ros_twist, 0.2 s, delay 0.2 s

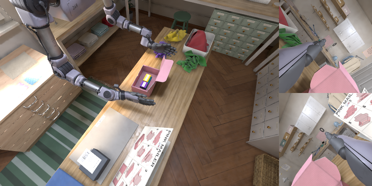R 518 -166 993, 50 87 4, 87 -50 3, 29, tips 56 104 74, 30 143 97, 5 153 102, -20 144 98, -44 122 85. L 516 168 993, 52 -86 4, -86 -52 -3, 29, tips 56 -104 74, 30 -143 97, 5 -153 102, -20 -145 97, -44 -122 86. Base. Camera 665 -554 1669, -22 44 -87, 91 41 -2

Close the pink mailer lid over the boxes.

right_twist: {linear: {x: 0.032, y: 0.155, z: -0.003}, angular: {x: 0.03, y: -0.03, z: -0.02}}
right_gripper: {position: 0.029}
right_thumb: {thumb_x: 0.000, thumb_y: 0.000, thumb_z: 0.000}
right_index: {index_x: 0.000, index_y: 0.000, index_z: 0.000}
right_middle: {middle_x: 0.000, middle_y: 0.000, middle_z: 0.000}
right_ring: {ring_x: 0.000, ring_y: 0.000, ring_z: 0.000}
right_little: {little_x: 0.000, little_y: 0.000, little_z: 0.000}
left_twist: {linear: {x: 0.037, y: -0.151, z: 0.001}, angular: {x: -0.02, y: -0.05, z: 0.02}}
left_gripper: {position: 0.029}
left_thumb: {thumb_x: 0.000, thumb_y: 0.000, thumb_z: 0.000}
left_index: {index_x: 0.000, index_y: 0.000, index_z: 0.000}
left_middle: {middle_x: 0.000, middle_y: 0.000, middle_z: 0.000}
left_ring: {ring_x: 0.000, ring_y: 0.000, ring_z: 0.000}
left_little: {little_x: 0.000, little_y: 0.000, little_z: 0.000}
cmd_vel: {linear: {x: 0.000, y: 0.000}, angular: {z: 0.00}}
